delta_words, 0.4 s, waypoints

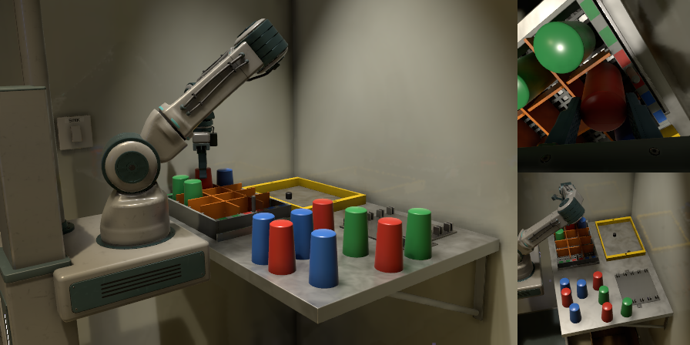R -170 303 1432, 0 100 0, -8 0 100, 48. Base. Camera 413, -1 21 98, 100 3 0

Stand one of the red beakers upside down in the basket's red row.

R down 14 tipaway 0 close 5 B500500500
